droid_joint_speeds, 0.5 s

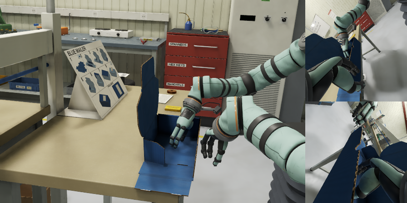R joints 45 36 -45 102 69 -70 2, 495 -56 815, 21 -5 -98, 34 94 3, 49, tips 10 7 104, 16 68 105, 4 69 105. L joints 34 63 -40 129 78 -61 17, 390 140 864, 6 -7 -100, -47 88 -9, 26, tips 13 -22 104, 18 -59 105, 4 -61 105. Torso joints 231. Base. Camera 427 947 1255, 15 -94 -29, -98 -17 4

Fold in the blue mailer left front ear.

[0.00, 0.00, 0.00, 0.00, 0.00, 0.00, 0.00, 0.42, 0.000, 0.000, 0.000, 0.000, 0.000, 0.000, 0.000, 0.000, 0.000, 0.09, -0.57, -0.02, -0.02, -0.78, -1.08, 1.84, 0.42, 0.000, 0.012, -0.001, 0.000, -0.010, 0.000, -0.001, -0.018, 0.000, -0.001, 0.000, 0.000, 0.000]
